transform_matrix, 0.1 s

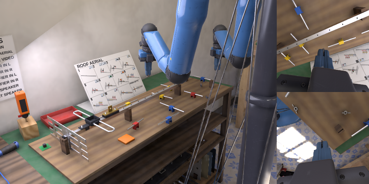R 314 -434 169, 0 0 -100, 84 -54 0, 2. L 472 25 231, 13 -5 -99, 58 81 3, 2. Base. Camera -416 998 666, 65 -66 -38, -72 -69 -4
right matrix: 0.540 0.842 -0.002 0.314 0.842 -0.540 0.004 -0.434 0.002 -0.004 -1.000 0.169; gripper: 0.002
left matrix: -0.805 0.580 0.125 0.472 0.579 0.814 -0.053 0.025 -0.133 0.030 -0.991 0.231; gripper: 0.002
base: 0.000 0.000 0.000

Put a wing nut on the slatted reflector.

right matrix: 0.540 0.842 -0.002 0.315 0.842 -0.540 0.000 -0.431 -0.001 -0.002 -1.000 0.170; gripper: 0.000
left matrix: -0.805 0.580 0.125 0.472 0.578 0.814 -0.058 0.029 -0.135 0.026 -0.990 0.231; gripper: 0.000
base: 0.000 0.023 0.000
